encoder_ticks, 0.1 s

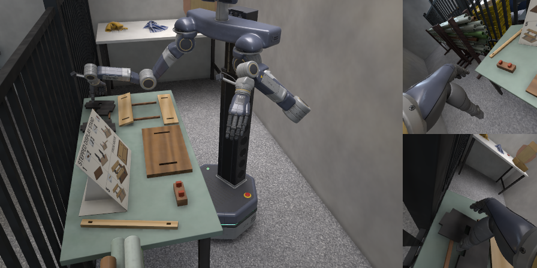R joints 38 49 -12 52 -29 -102 99, 460 -590 67, 9 -8 -99, -68 -74 0, 96, tips 15 -10 124, 21 104 125, 4 104 125, -13 105 122, -28 103 103. L joints 95 61 -61 134 50 -101 50, 359 380 252, 13 -3 -99, -82 -56 -9, 96, tips 15 12 123, 21 -106 124, 4 -106 125, -13 -107 122, -28 -104 102. Torso joints 566. Base. Camera 1166 1066 916, -57 -61 -55, -73 68 0
2480,2610,1908,2643,1723,890,3176,96,15,-10,124,21,104,125,4,104,125,-13,105,122,-28,103,103,3134,2746,1349,3574,2622,901,2616,96,15,12,123,21,-106,124,4,-106,125,-13,-107,122,-28,-104,102,566,0,0,2048

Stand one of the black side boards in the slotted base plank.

2479,2608,1908,2639,1724,894,3180,96,15,-10,124,21,104,125,4,104,125,-13,105,122,-28,103,103,3133,2747,1349,3573,2621,901,2616,96,15,12,123,21,-106,124,4,-106,125,-13,-107,122,-28,-104,102,566,0,0,2048
